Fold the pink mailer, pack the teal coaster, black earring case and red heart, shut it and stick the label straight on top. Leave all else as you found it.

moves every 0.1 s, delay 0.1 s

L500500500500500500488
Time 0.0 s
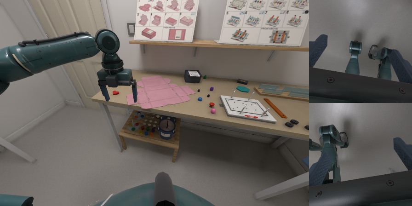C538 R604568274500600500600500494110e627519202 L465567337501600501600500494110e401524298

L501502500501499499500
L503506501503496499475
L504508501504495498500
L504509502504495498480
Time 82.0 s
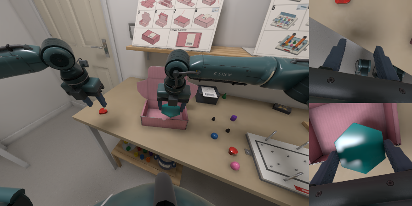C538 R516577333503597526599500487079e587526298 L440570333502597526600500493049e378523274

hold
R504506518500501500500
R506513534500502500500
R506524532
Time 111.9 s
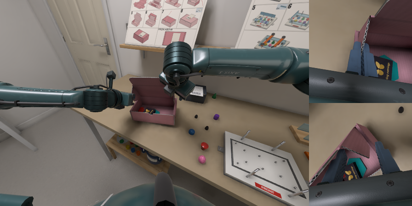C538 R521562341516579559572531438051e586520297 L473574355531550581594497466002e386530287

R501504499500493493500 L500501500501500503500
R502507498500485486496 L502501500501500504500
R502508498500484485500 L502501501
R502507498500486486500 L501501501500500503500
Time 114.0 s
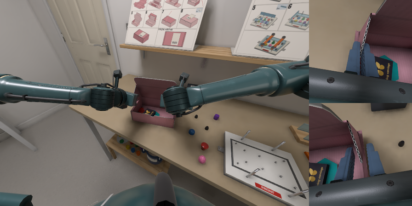C538 R523576343519563575598494480018e586522298 L476574355526552581594506466009e391526291

hold
hold
L500500500
R501501501499501499500 L500500499500499500500
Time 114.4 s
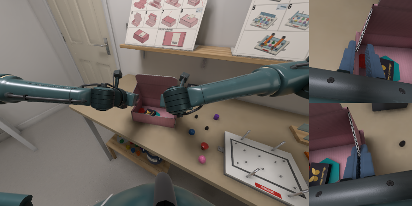C538 R523575343518563576598496481003e586522298 L476574356526552581594507466018e391526291

R501500502497501499500 L498497495500495497500
R502499502495501499500 L497494489499491494503
R503496503492501500500 L496493485496493497500
R503494505490502501500 L496495483492497501493
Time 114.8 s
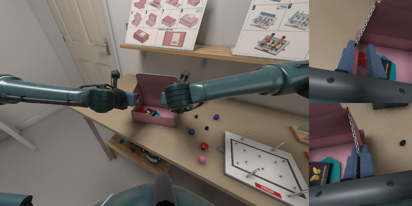C538 R523575343517566573598496481003e587522297 L475572352521552583597501474021e391526291

R502492507488501502500 L497496485485499504500
R500492507488500504500 L499499487478499506489
R502492506489500504500 L504503491474500507500e516477505
R502493506490500504500 L508508495471500507494
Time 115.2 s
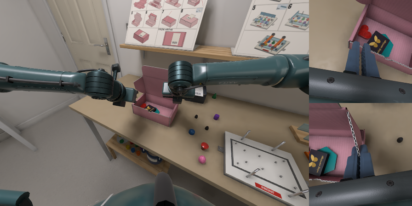C538 R524572346515579559598496481002e589521296 L474571346516573567597501476006e392520290

R502494506491500503500 L511514501470500508500
R501496505493500502500 L512520507469500508500
R501499503496500501500 L512522513470499507500
L511519515474499506500
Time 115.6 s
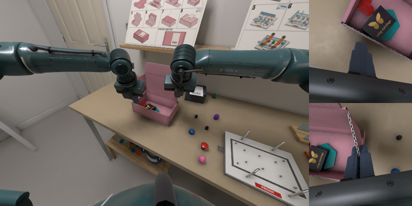C538 R525569348512586549598497481002e589520296 L479578348506596528597501475000e405516298

R500501500499500500500 L508510509484500504500
L503503503
hold
hold
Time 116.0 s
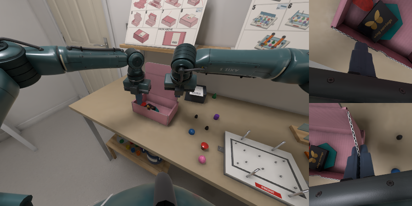C538 R525569348511587549598498481002e590521296 L481582351501600509597501475000e418520306

L502499503502504500514
L504498504503509499529
L506499504503511499500
L506499504503512500530e502498500
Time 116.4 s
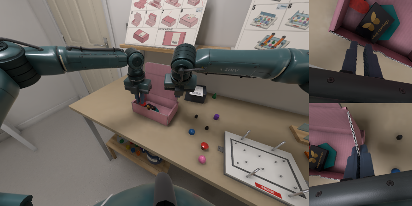C538 R525569348511587549598497481002e589521296 L483581352503599512594501465022e418520306

L506500505504512500500e502498500
L506501506504512499527e501501501
L507503507503512498500
L508504507504513498523
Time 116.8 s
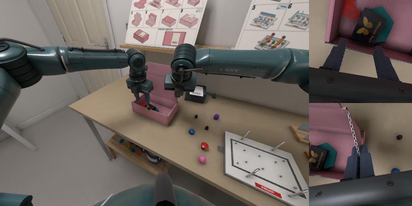C538 R525569348511587549598497481002e589521296 L486582355507598516586503449057e418521306

L509506507504513498500
L508509508504513498510
L508519509504511498500
L506529508503509498500
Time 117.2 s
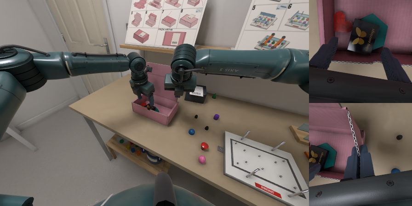C538 R525569348511587549598498481002e589521296 L489585358512597520576504435076e418523307

L504530506
L502526504501502499500e503510503
L501522502
L500519501
